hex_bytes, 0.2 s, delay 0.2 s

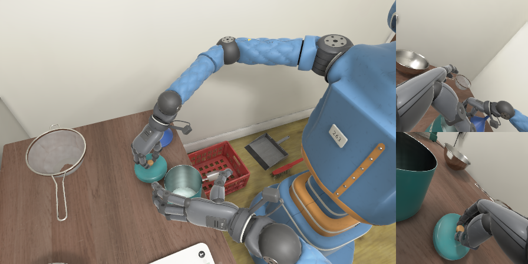R -134 691 464, 0 100 0, -76 0 -65, 10, tips 17 32 123, 25 60 125, 6 56 124, -13 52 121. L 5 486 286, -28 26 92, 96 0 29, 96, tips 17 37 107, 32 -130 106, 6 -131 108, -21 -131 104. Camera 1491, 3 76 66, 100 -4 0

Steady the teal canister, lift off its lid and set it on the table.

800800800800800800FFF80080080080080080080080080080080080088980E7EE800800800000800800800800800800800800800800800800
